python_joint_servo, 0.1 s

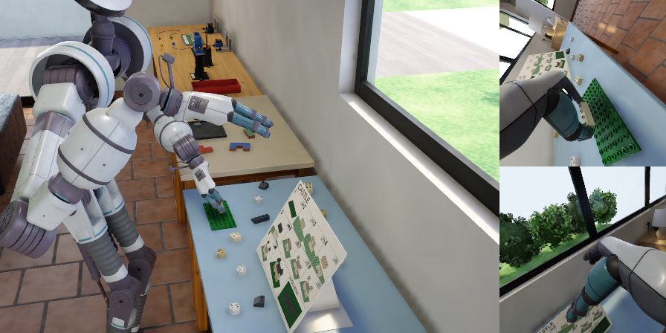R joints 19 61 32 126 -110 72 -111, 574 -440 630, 48 63 -61, 85 -52 14, 119, tips 21 -14 152, 30 130 154, 6 130 155. L joints 4 46 -43 133 1 -50 -13, 392 109 54, 50 21 -84, -38 92 0, 38, tips 21 -16 153, 21 -94 154, 9 -55 80. Torso joints 546. Base. Camera 771 -1630 1135, -13 88 -46, 99 15 0
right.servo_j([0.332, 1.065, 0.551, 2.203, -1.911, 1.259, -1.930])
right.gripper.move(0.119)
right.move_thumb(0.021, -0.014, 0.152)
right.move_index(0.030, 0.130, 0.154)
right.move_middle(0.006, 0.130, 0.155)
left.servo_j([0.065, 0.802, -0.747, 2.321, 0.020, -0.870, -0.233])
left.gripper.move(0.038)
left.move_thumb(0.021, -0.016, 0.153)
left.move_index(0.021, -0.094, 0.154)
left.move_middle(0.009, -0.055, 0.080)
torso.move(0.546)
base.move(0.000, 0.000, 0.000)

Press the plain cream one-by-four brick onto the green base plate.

left.servo_j([0.067, 0.804, -0.748, 2.316, 0.032, -0.866, -0.231])
left.gripper.move(0.022)
left.move_thumb(0.022, -0.040, 0.150)
left.move_index(0.024, -0.072, 0.150)
